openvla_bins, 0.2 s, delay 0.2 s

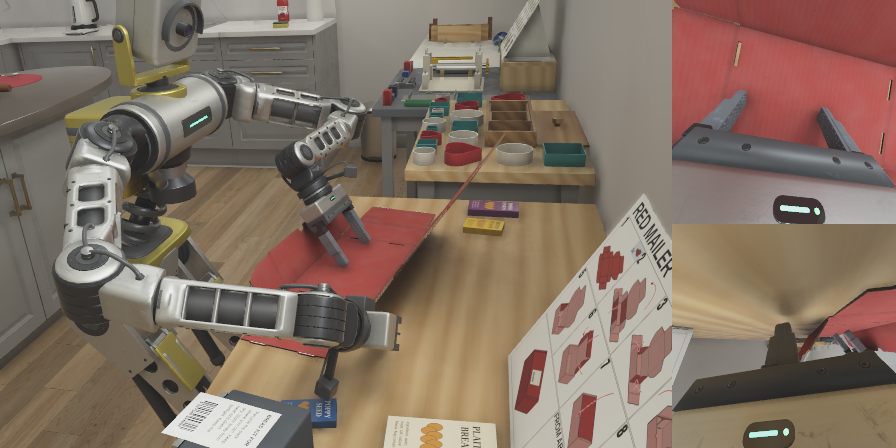R 71 169 962, 43 26 86, -89 0 45, 0. L 34 48 1267, 55 83 10, -42 38 -82, 99. Base. Camera 570, -5 -92 -40

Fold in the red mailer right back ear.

128 128 128 128 127 128 1 128 128 128 128 128 128 231 128 128 128
